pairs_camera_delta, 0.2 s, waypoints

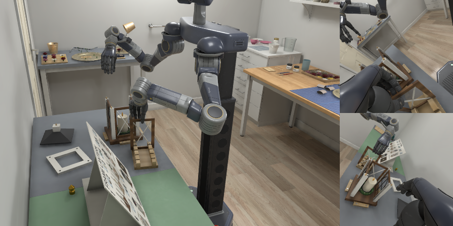R -320 -235 1696, -2 98 22, 2 22 -98, 96, tips 15 -10 124, 21 104 125, 4 104 125, -12 104 122, -27 101 104. L -126 27 1396, -4 87 49, 19 48 -85, 12, tips 15 -33 125, 21 -60 125, 4 -61 125, -12 -61 122, -27 -63 110. Base. Camera 1647, 2 -91 -42

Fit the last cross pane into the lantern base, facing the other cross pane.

R: position x=+0 y=+0 z=+0 grip=-1 thumb thumb_x=+0 thumb_y=+1 thumb_z=+1 index index_x=+0 index_y=+0 index_z=+0 ring ring_x=+0 ring_y=+0 ring_z=+0 little little_x=+0 little_y=+2 little_z=-1 | L: position x=+0 y=-1 z=+1 grip=-1 thumb thumb_x=+0 thumb_y=+0 thumb_z=+0 index index_x=+0 index_y=+0 index_z=+0 middle middle_x=+0 middle_y=+0 middle_z=+0 ring ring_x=+0 ring_y=-1 ring_z=+0 little little_x=+0 little_y=+0 little_z=+0 | base forward=+0 left=+0 turn_left=+0.0
